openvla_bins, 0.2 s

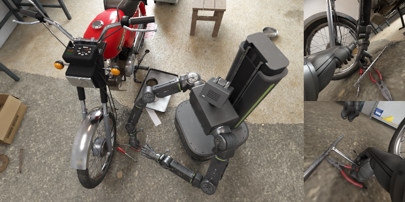R -105 356 1517, 39 51 76, -28 86 -43, 0, tips 15 35 91, 16 42 92, 6 38 53, -8 36 47, -19 35 43. L -44 365 1419, -46 8 89, 76 55 34, 0, tips 55 -80 67, 19 -68 88, 4 -71 93, -11 -65 89, -26 -58 76. Base. Camera 1551, -7 -47 -88

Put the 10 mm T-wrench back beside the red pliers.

131 130 135 133 120 140 0 128 128 128 128 128 128 128 128 128 128 128 128 128 128 128 126 119 111 128 128 128 0 128 128 128 128 128 128 128 128 128 128 128 128 128 128 128 128 128 128
